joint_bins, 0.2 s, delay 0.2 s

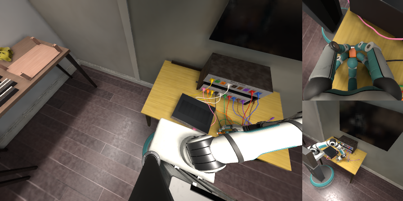R joints 54 59 97 8 62 -30, 308 -284 780, -26 56 -79, 80 -33 -50, 26, tips 0 -22 147, 21 -7 147, 11 17 146, 12 -17 93, -19 -6 146. Torso joints 714. Base. Camera -2 207 1638, 39 16 -91, 37 -93 0

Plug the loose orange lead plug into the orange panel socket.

128 128 128 128 128 128 14 128 128 128 128 128 128 126 126 127 128 128 128 131 129 127 128 128 128 128
